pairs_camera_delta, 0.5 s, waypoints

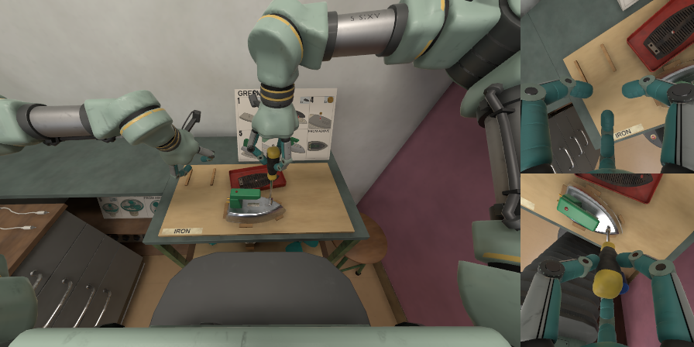R 31 -33 429, 1 67 74, 100 -1 0, 25, tips 0 -19 145, 19 10 145, -19 10 146. L -198 -41 526, 2 22 97, 100 -3 -1, 40, tips 0 28 132, 24 -14 133, -24 -14 133. Base. Camera 561, 0 -67 -75

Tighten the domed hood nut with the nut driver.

R: position x=+3 y=+2 z=-2 rotation rx=+0.1 ry=-45.1 rz=-50.5 grip=-14 thumb thumb_x=+1 thumb_y=+18 thumb_z=-9 index index_x=-37 index_y=-14 index_z=-26 middle middle_x=+35 middle_y=-13 middle_z=-24 | L: position x=+0 y=+0 z=+0 rotation rx=+0.0 ry=+0.0 rz=+0.0 grip=-1 thumb thumb_x=+0 thumb_y=+0 thumb_z=+1 index index_x=+0 index_y=+0 index_z=+0 middle middle_x=+0 middle_y=+0 middle_z=+0 | base forward=+0 left=+0 turn_left=+0.0
